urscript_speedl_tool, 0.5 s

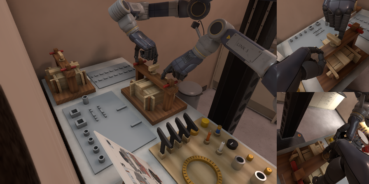R 34 352 712, 0 100 0, 92 0 -40, 47, tips 15 3 124, 14 87 126, 7 43 74, -10 40 66, -22 39 59. L 165 379 631, 2 93 38, 94 -15 31, 0, tips 32 -78 95, 29 -110 122, 5 -40 64, -10 -37 59, -22 -38 55. Base. Camera 549, 0 59 81, 100 0 0

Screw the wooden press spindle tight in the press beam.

speedl(in_tool([-0.011, 0.047, 0.003, 0.00, 0.00, 0.00]), a=5) # right
rq_move(125) # right
set_thumb([0.000, 0.000, 0.000]) # right
set_index([0.002, 0.004, -0.001]) # right
set_middle([0.000, 0.000, 0.000]) # right
set_ring([0.000, 0.000, 0.000]) # right
set_little([0.000, 0.000, 0.000]) # right
speedl(in_tool([0.000, 0.000, 0.000, 0.00, 0.00, 0.00]), a=5) # left
rq_move(255) # left
set_thumb([0.000, 0.000, 0.000]) # left
set_index([0.000, 0.000, 0.000]) # left
set_middle([0.000, 0.000, 0.000]) # left
set_ring([0.000, 0.000, 0.000]) # left
set_little([0.000, 0.000, 0.000]) # left
set_base([0.000, 0.000, 0.000])
